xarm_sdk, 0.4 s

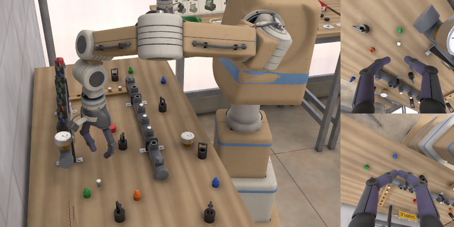R 290 -267 180, 0 0 -100, -61 79 0, 0, tips 0 -6 145, 0 8 146. L 446 325 131, -1 0 -100, 84 -55 -1, 30, tips 0 24 146, 0 -23 147. Base. Camera 239 1190 840, 2 -83 -56, -100 -2 1
right.set_servo_cartesian([289.7, -267.1, 180.2, 179.8, 0.1, -142.5])
right.set_gripper_position(0)
right.move_thumb(0.0, -5.7, 145.3)
right.move_index(0.0, 7.9, 146.4)
left.set_servo_cartesian([445.5, 325.1, 130.8, -179.4, 0.3, 56.9])
left.set_gripper_position(206)
left.move_thumb(0.0, 24.0, 146.2)
left.move_index(0.0, -23.1, 146.5)
base.move(0.0, 0.0, 0.0)

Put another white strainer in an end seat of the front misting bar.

right.set_servo_cartesian([289.3, -266.8, 180.3, 179.8, 0.1, -142.6])
right.move_thumb(0.0, -3.3, 144.4)
right.move_index(0.0, 4.3, 145.0)
left.set_servo_cartesian([463.0, 331.7, 61.1, -180.1, -0.1, 59.2])
left.set_gripper_position(209)
left.move_thumb(0.0, 24.3, 146.0)
left.move_index(0.0, -23.7, 146.1)
